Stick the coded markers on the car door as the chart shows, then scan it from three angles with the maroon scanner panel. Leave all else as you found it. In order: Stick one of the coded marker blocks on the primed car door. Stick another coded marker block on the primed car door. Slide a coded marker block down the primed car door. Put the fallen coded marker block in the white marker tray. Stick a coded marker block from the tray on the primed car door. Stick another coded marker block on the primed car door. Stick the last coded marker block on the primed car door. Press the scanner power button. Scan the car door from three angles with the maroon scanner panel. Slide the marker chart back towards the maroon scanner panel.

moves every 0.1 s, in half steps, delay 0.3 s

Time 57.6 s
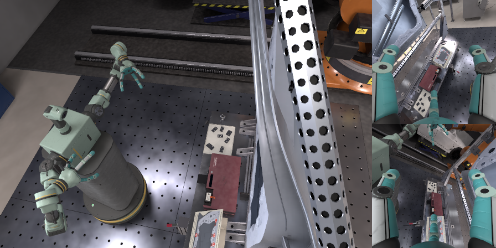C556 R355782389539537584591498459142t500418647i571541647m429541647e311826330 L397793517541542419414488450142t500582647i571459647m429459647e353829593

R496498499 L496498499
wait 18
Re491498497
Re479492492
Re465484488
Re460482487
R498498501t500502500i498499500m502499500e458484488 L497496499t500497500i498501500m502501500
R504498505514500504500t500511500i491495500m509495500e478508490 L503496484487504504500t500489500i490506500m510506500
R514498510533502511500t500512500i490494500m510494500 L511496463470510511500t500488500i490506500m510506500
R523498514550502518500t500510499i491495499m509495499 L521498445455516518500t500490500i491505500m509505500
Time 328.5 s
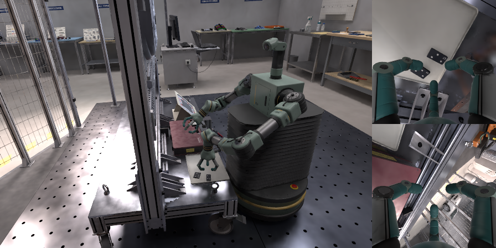C526 R493686607426564481436424492051t500466634i529517634m472517634e563669679 L526724541500600500583500444047t500532633i528484633m473484632e565650484

L500496498
L502516498
L506552496
L508578494
L508578496
L502556498
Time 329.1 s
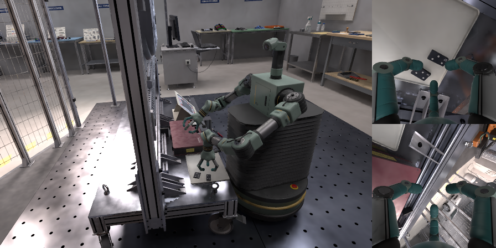C526 R493686607426564481436424492051t500466634i529517634m472517634e564669679 L526725541500600500582500443047t500532633i528484633m473484632e565650485

L502534500
L500518498
L502508498
hold
hold
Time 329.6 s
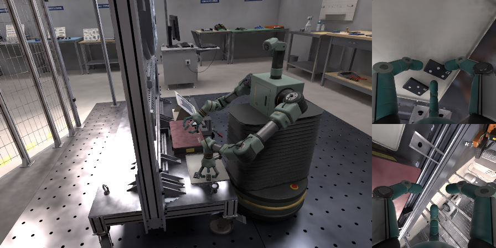C526 R493686607426564481436424492051t500466634i529517634m472517634e564669679 L527738541500600500583500443047t500532633i528484633m473484632e568658488

hold
hold
hold
L500498500
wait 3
Lt500497499i497502499m503502500
Lt500496499i496502499m504502500
Lt500497500i495503500m504502501
Lt500495500i496502500m504502500
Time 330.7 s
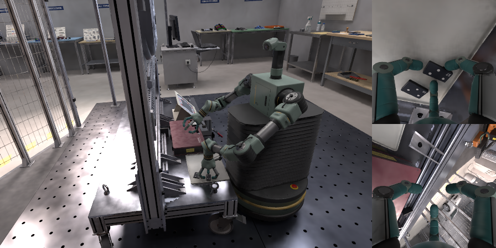C526 R493686607426564481436424492051t500466634i529517634m472517634e564669679 L527740540500600500583500444047t500531633i528484633m473484632e568659488

Lt500494500i496502500m504503500
Li495502500m504503500
Lt500502500i498501500m500501500
Lt500500499i498502498m503502498
R500502496500500498500 Lt500498498i497502497m505503497
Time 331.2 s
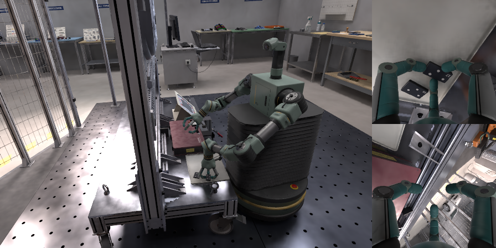C526 R493686607426564481436424492051t500466634i529517634m472517634e564669679 L527740541500600500583500444034t500525633i522487633m478487633e568659488

R499522480500502490500
R497546460499502478500 L500496498t500497499i496502499
R506564444499502470500 L500488498m504503498
R514568436499502468500 L500478498
R524566433501502468500 L502456500t500496498i498501499
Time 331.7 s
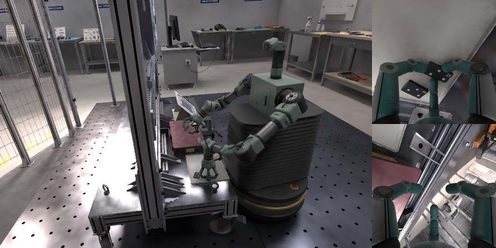C526 R492688606428566481434426492051t500466634i529517634m472517634e563669679 L527740541500600500583500444032t500526632i520489632m479488632e568659488

R528562429501500468500 L502434498
R524556425503500468500 L498402488502498504500
R522554421503498466500 L495382472504494508500
R519548417505496466500 L490394432507486522500m503505498
R517544412507494466500 L487420390509478534500
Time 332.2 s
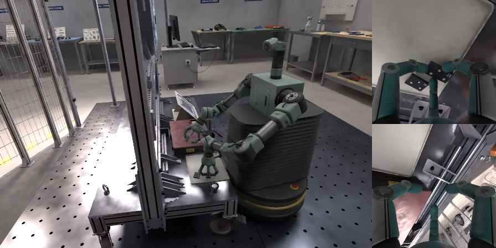C526 R496703592444581482418443493051t500466634i529517634m472517634e559676664 L527733540500600500583500444031t500525632i518489632m480487632e567656486

R513538408507494468500 L486440360509472542500
R509534404509494468500 L489440352505472546500
R505526404509492468500 L492430354501476546500t500497498i500500501m503505498
R503520402511490470500 L496420360495480548500t500498499i501499501m502504498
R509512402513490470500 L502410366491482548500i500500499
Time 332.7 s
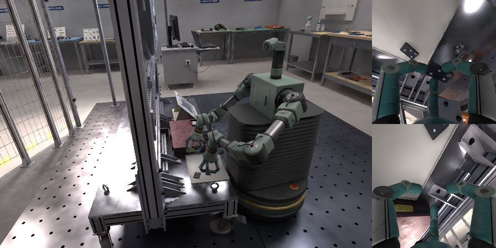C526 R500715573468593485407466488051t500466634i529517634m472517634e551678641 L523713519477597503587523457031t500525632i518489632m480487633e579645462

R519508403515490470500 L508404374487486548500t500497499
R529498405519490473500 L514396380485488548500
R537498411519488475500 L517386388481492547500
R532518431515490480500 L523378399477494547500
R525544457510494486500 L525378413477498543500
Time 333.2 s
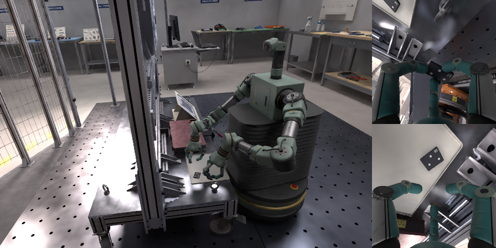C526 R502718554488599492403487480051t500466634i529517634m472517634e545673622 L522697494448586495581547465031t500526633i518489631m479488633e597640446

R513544482 L520410443481498531500
R506526494 L511450472
hold
hold
hold
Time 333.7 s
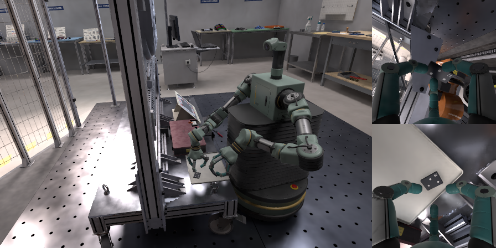C526 R508724543500600501403500475051t500466634i529517634m472517634e545668603 L526675474426565482566563459031t500525633i518489631m479488633e618631436

hold
hold
hold
R500496502
R498496502
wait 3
R506536504
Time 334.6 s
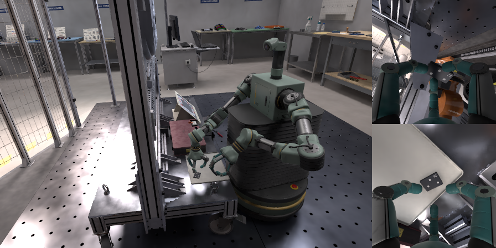C526 R508725543500600500403500475051t500466634i529517634m472517634e545668603 L526674474426564481565564459031t500525633i518489631m479488633e619630435

R510570506498500500500
R512586508
R508568504
R504542502
R502526502 Lt500497498m502503499
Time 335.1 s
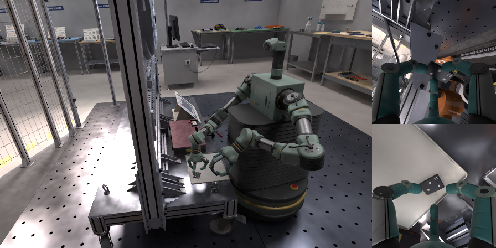C526 R508734544500600500403500475051t500466634i529517634m472517634e547671602 L526674474426564481565564459031t500525633i518489631m479488633e619630435

hold
R500504502
hold
hold
hold
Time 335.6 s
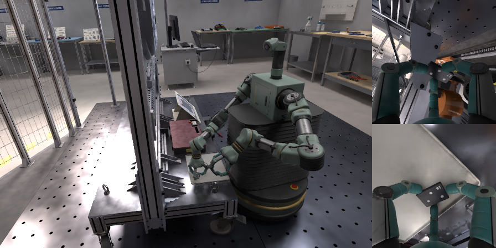C526 R509740544500600500403500475051t500466634i529517634m472517634e549672601 L526674474426564481565564459031t500525632i518489631m479488633e619630435

Rt500505498i496497498m504497498
hold
Rt500504499m504498499
Rt500499501i500501500m502499499
Rt500501500i497499499m504497498
hold
Rt500503498i496498497m505497498
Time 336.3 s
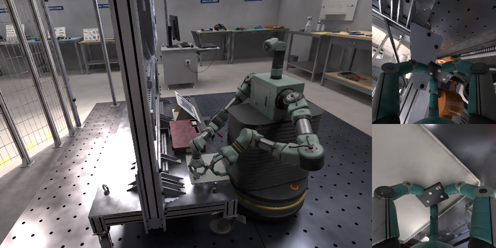C526 R509740544500600500403500475045t500470633i527515633m474515633e549672601 L526674474426564481565564459031t500525632i518489631m479487633e619630435

hold
R502492502t500503498i497498498
R502484502
R502466502
R502446500m504496498
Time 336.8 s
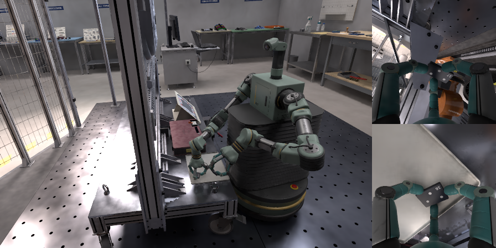C526 R509740544500600500403500475044t500469633i526515632m475515632e549672601 L526674474426564481565564459031t500525632i518489631m479487633e619630435

R498416504498500502500
R492390514496498504500
R477384541492492514500
R460406581487484526500
R454428617485476538500
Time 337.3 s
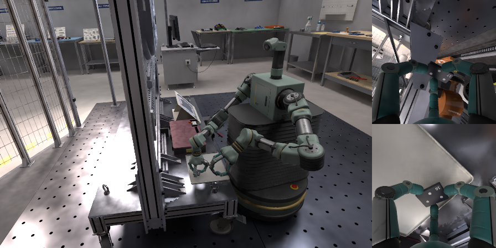C526 R509733544500600499403500475044t500469633i526514632m475515632e548671603 L526674474426564481565564459031t500525632i518489631m479487633e619630435

R468438639485474546500i498499500 L500496504
R484430642488474550500
R492422640492476550500
R490412634498476550500
R486406628502478552500
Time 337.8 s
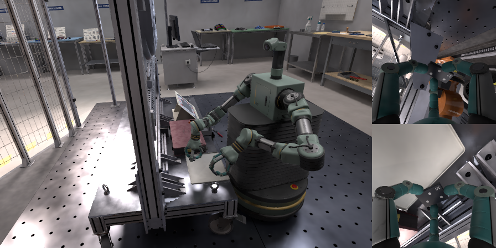C526 R501714560482598490409479465044t500469633i526514632m475515632e545673626 L526674474426564481565564459031t500525632i518489631m479487633e619630435

R478398619508478552500
R471394611512478552500
R469386605514478552500
R479382599518476555500
R492398580517480547500
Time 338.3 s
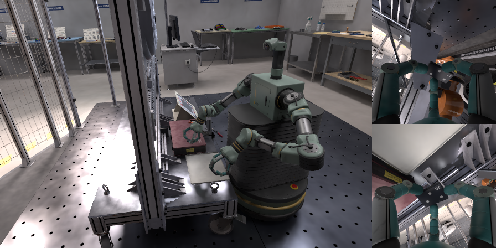C526 R498696587450585482430448452044t500469633i526515633m475515632e550671659 L526674474426564481565564459031t500525632i518489631m479487633e618631435

R501434548
R501470520
Rt500503498i498499499m503495498 L502498500
hold
hold
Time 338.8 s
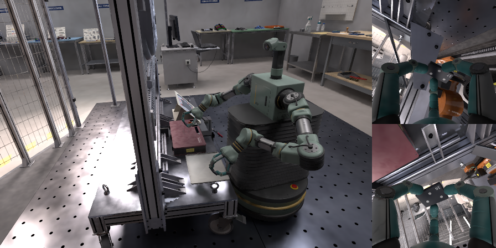C526 R493675606427565481458435437044t500469633i526515633m475515632e555660680 L526674474426564481565564459031t500525632i518489631m479487633e618631435

hold
B500495499
B499486497
B498475496
B497465494
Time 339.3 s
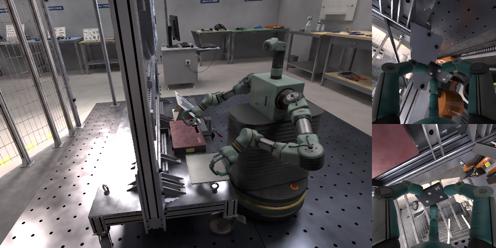C526 R493674606426565481459435436045t500468632i526514632m474514632e555660681 L526674475426564481565564459031t500525632i518489631m479487633e618631436

B497456492
B496448490
B496440489
B495434488
B495429487
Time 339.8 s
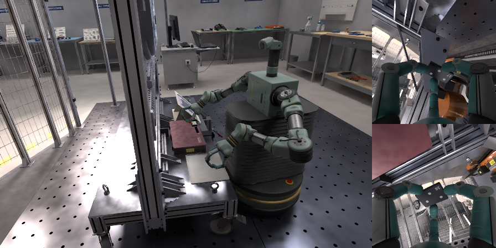C526 R490674627426565483458435437045t500468632i526514632m474514632e555660700 L520674495425564483564564458031t500525632i518489631m479487633e612631454

B494426486
B494425485
B494425485
B495426486
B495429487
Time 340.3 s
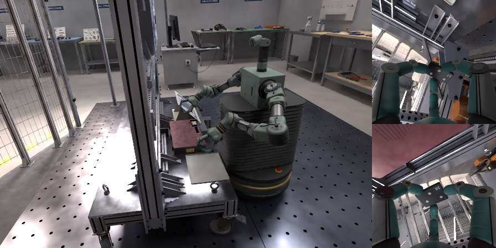C526 R487674664425565486455435439045t500468632i526514632m474514632e554660730 L512674531425564486563564455031t500525632i518489631m479487633e603630482

B495434488
B495440489
Lt500498499m503504497 B496447490
B497456492
B498465493
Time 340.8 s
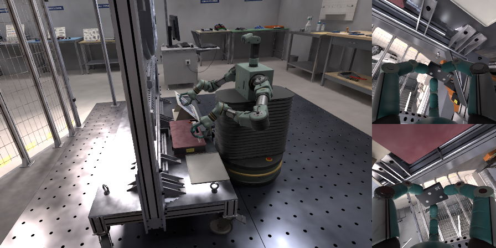C526 R486674706425565489452435441045t500468632i526514632m474514632e556660769 L504674571424564489560564452031t500525632i518489631m479487633e593631519

B498475495
B499485497
hold
hold
hold
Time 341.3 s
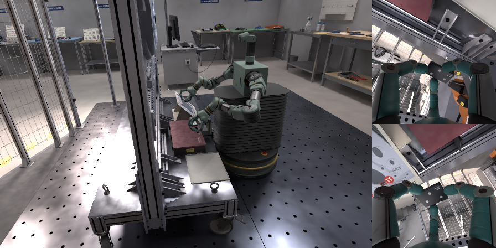C526 R486674728424565491451435443045t500468632i526514632m474514632e558660792 L501674593424564491559564450031t500526633i518489631m480488632e588631541

hold
hold
hold
Lm502503499
hold
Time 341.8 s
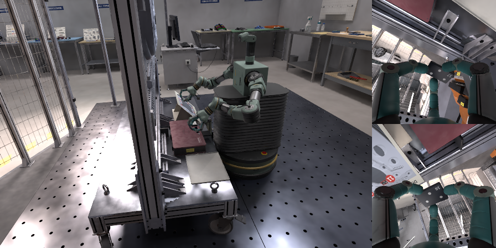C526 R486674728424565491451435442045t500468632i526514632m474514632e558660793 L501674593424564491559564451031t500526633i518489631m480488632e588631542

hold
R474462499500496506500 L460464513504496510500
R448428500502494514500i499499500m504496498 L423428528505494520500
R428394502501492520500 L412388551509490530500
R434382508501494520500 L438366566509490534500
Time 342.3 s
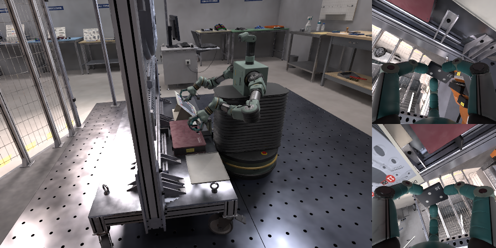C526 R486674728424565491451435442045t500468632i526514632m474514632e558660793 L501674593424564491559564451031t500526633i518489631m479488633e588631542

R460372515501494522500 L474354579511492534500e421486542
R485366522501496522500 L495350586509494532500e419476544
R503364526501496524500 L503350590507496528500e410464551
R507364530499498522500 L503352592505498524500
R507364534499498522500 L499352594505498522500
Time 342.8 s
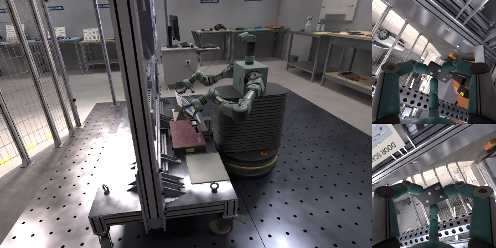C526 R474652729417555488462430440045t500468632i526514633m474514632e550652793 L488650605413548490547578458031t500526633i518489631m479488633e574631548

R503364536499500522500 L497354594503500520500
R501364538497500522500 L495354596503502520500
R499366540497502522500 L491356598501502518500
R497366542495502520500 L489356598499502518500
R493366542495502520500 L487358600497502518500
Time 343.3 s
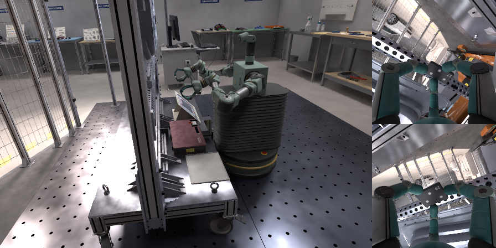C526 R474624736410541487475425439045t500468632i526514633m474514632e548639798 L487620624406533491534586462031t500526633i518489631m479488633e555621561

R491368544495502520500 L487360602498504516500
R489368544495502522500 L485362602498504516500
R487370546495504522500e486464496 L483362604496504516500
R483368545493504522500e480470489 L479364603494504516500
R477370545493504522500 L477364605494506516500
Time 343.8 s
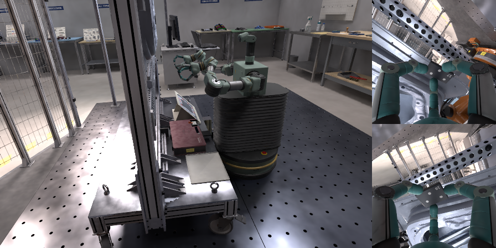C526 R472597745405527487485420442045t500468632i526514633m474514632e547627801 L484590645403521492523589461031t500526633i518489631m479488633e539602581

R473372547491504522500 L473366605492506516500
R463376545491504522500 L465370605491506518500
R453382545491504522500 L455374605489504518500e503434606
R437394536493504520500 L437382600489504518500i499501500m502504498e511438602
R425412528493502518500 L421394590488504516500t500497498e515444599
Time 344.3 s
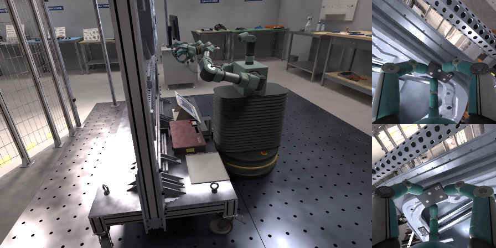C526 R467570755401512489496416446045t500468632i526514633m474514632e544619800 L478562667401511495512589456031t500526633i518489631m479488633e534585603

R416442513496502512500 L404424557492504512500t500496499i498501500m504505498e512466574
R416468501 L399456525e506484550
R440488494 L424480502
R470494493 L460494495500502504500t500496498
R494496496 L490496494
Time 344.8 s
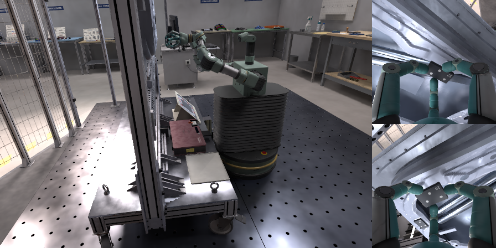C526 R453552762400500490505413450045t500468632i526514633m474514632e536613792 L463541686400501496503587450030t500526633i517490631m479488633e536572625

Lm502504498
Lt500497498i501500500
hold
hold
hold
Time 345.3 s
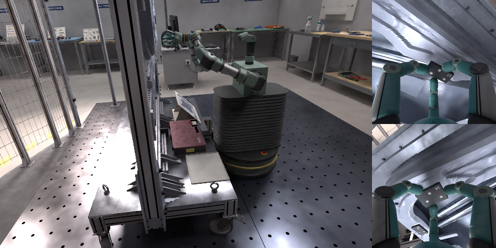C526 R447551761400499491505413450045t500468632i526514633m474514632e533612787 L456540685400499497501586450029t500525633i516490631m479488633e536571628

R504496496 L504498496
L504498494
R504496496
hold
hold
hold
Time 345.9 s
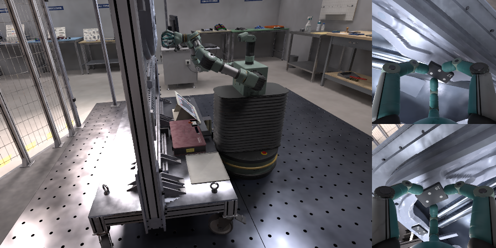C526 R447551761400499491505413450045t500468632i526514633m474514632e532612787 L456540685400499497501586450030t500525633i517490631m479488633e536571627

R486494496502502498500 L488498498498500498500
R472494493 L472498495498502498500
R460494493500500500500 L462496495498504500500
R464494493500498504500 L466496493498506504500
R478494495 L480498497
R492494498 L492498498
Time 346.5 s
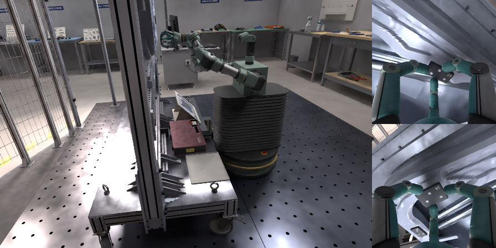C526 R444551761400501491504414450045t500468632i526514633m474514632e531611786 L453540685400500497501586449030t500525633i517490631m479488633e536571628

hold
hold
hold
R502496496500500498500 L496496496
R500496496500502494500 L490496496
R500496494500500496500 L484496496
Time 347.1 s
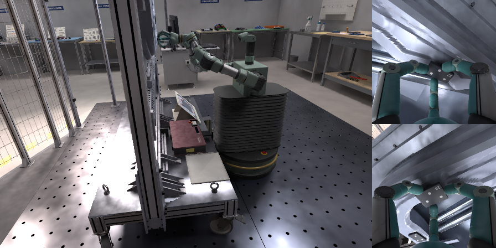C526 R440551760400499490506414450045t500468632i526514633m474514632e530611783 L449540685400498500499586448030t500525633i517490631m479488633e536572628

R500498496500498500500 L486496496
R500498498500496504500 L490498498
R502498500
L498498498
hold
